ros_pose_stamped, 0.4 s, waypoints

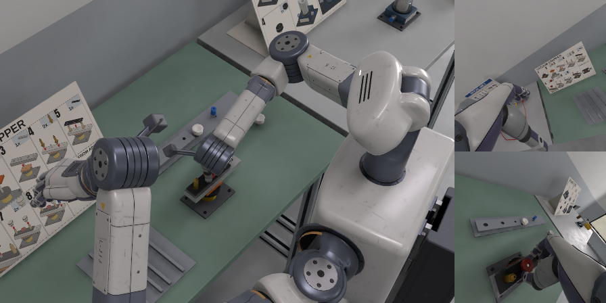R 458 -137 105, 0 0 -100, 40 -92 0, 13, tips 14 27 124, 15 66 125, 7 45 63, -10 43 56, -22 42 51. L 431 341 548, 0 0 -100, -100 0 0, 96, tips 15 12 123, 21 -106 124, 4 -106 125, -13 -107 122, -28 -104 102. Base. Camera -26 794 1435, 27 -58 -76, -87 -49 6
right_pose: {position: {x: 0.4576, y: -0.1370, z: 0.1048}, orientation: {x: 0.979, y: 0.204, z: 0.000, w: 0.001}}
right_gripper: {position: 0.0130}
right_thumb: {thumb_x: 0.0140, thumb_y: 0.0271, thumb_z: 0.1244}
right_index: {index_x: 0.0155, index_y: 0.0656, index_z: 0.1255}
right_middle: {middle_x: 0.0068, middle_y: 0.0447, middle_z: 0.0627}
right_ring: {ring_x: -0.0104, ring_y: 0.0427, ring_z: 0.0560}
right_little: {little_x: -0.0219, little_y: 0.0415, little_z: 0.0512}
left_pose: {position: {x: 0.4313, y: 0.3409, z: 0.5481}, orientation: {x: -0.707, y: 0.707, z: 0.000, w: 0.000}}
left_gripper: {position: 0.0960}
left_thumb: {thumb_x: 0.0150, thumb_y: 0.0120, thumb_z: 0.1231}
left_index: {index_x: 0.0211, index_y: -0.1057, index_z: 0.1242}
left_middle: {middle_x: 0.0040, middle_y: -0.1062, middle_z: 0.1253}
left_ring: {ring_x: -0.0125, ring_y: -0.1069, ring_z: 0.1215}
left_little: {little_x: -0.0281, little_y: -0.1044, little_z: 0.1022}
base: {forward: 0.0000, left: 0.0000, turn_left: 0.000}

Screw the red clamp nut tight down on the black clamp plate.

right_pose: {position: {x: 0.4583, y: -0.1362, z: 0.1049}, orientation: {x: 0.979, y: 0.204, z: -0.003, w: 0.001}}
right_gripper: {position: 0.0211}
right_thumb: {thumb_x: 0.0134, thumb_y: 0.0205, thumb_z: 0.1245}
right_index: {index_x: 0.0155, index_y: 0.0718, index_z: 0.1257}
right_middle: {middle_x: 0.0068, middle_y: 0.0442, middle_z: 0.0652}
right_ring: {ring_x: -0.0105, ring_y: 0.0418, ring_z: 0.0574}
right_little: {little_x: -0.0216, little_y: 0.0410, little_z: 0.0527}
left_pose: {position: {x: 0.4322, y: 0.3413, z: 0.5477}, orientation: {x: -0.707, y: 0.707, z: 0.000, w: 0.000}}
base: {forward: 0.0000, left: -0.0001, turn_left: 0.000}
